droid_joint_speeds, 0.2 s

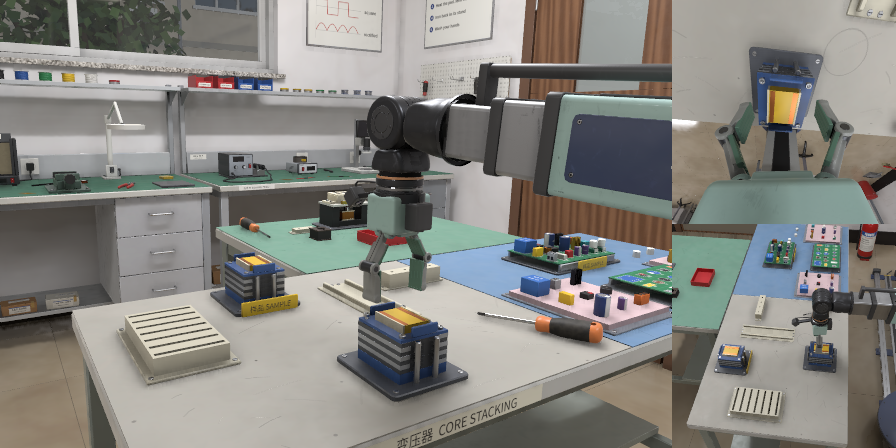R joints -5 94 46 46 0 -94 -3, 599 50 111, 0 0 -100, 14 -99 0, 78. Torso joints 611. Base. Camera 25 510 343, 83 -52 -19, -53 -85 2

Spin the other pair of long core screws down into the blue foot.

[0.01, -0.11, 0.020, 0.020, 0.00, 0.11, -0.40, 0.19, 0.000, 0.000, 0.000, 0.00]
